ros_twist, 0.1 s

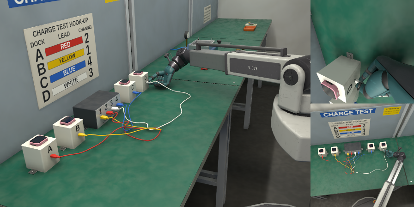R 675 -436 47, 74 67 1, 7 -6 -100, 0, tips 15 43 122, 16 59 122, 6 33 71, -8 29 64, -17 31 57. Base. Camera 391 1086 590, 16 -90 -40, -99 -16 -3

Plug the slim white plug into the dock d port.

twist: {linear: {x: 0.010, y: -0.002, z: -0.001}, angular: {x: -0.08, y: 0.01, z: -0.04}}
gripper: {position: 0.000}
thumb: {thumb_x: -0.015, thumb_y: 0.016, thumb_z: -0.010}
index: {index_x: 0.000, index_y: 0.000, index_z: 0.000}
middle: {middle_x: 0.000, middle_y: 0.000, middle_z: 0.000}
ring: {ring_x: 0.000, ring_y: 0.000, ring_z: 0.000}
little: {little_x: 0.000, little_y: 0.000, little_z: 0.000}
cmd_vel: {linear: {x: 0.000, y: 0.000}, angular: {z: 0.00}}
